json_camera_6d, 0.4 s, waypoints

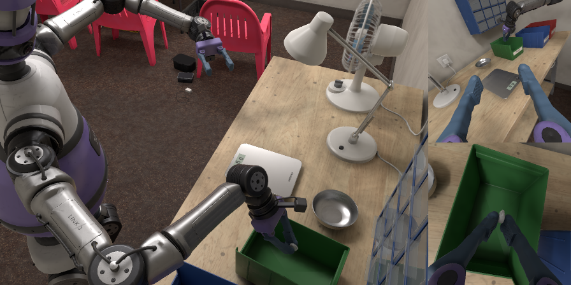R 178 244 861, 51 78 37, -51 62 -60, 5. L 18 -245 1181, 33 77 -55, -94 26 -21, 60. Camera 1823, -1 -70 -71
{"right": {"position": [0.178, 0.244, 0.861], "rotation": [0.694, -0.121, -0.710, -0.507, 0.617, -0.601], "gripper": 0.005}, "left": {"position": [0.018, -0.245, 1.181], "rotation": [0.020, -0.585, -0.811, -0.943, 0.259, -0.210], "gripper": 0.060}}

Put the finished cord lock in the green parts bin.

{"right": {"position": [0.222, 0.318, 0.900], "rotation": [0.696, -0.129, -0.706, -0.496, 0.624, -0.604], "gripper": 0.000}, "left": {"position": [0.018, -0.245, 1.181], "rotation": [0.020, -0.584, -0.812, -0.943, 0.259, -0.209], "gripper": 0.060}}
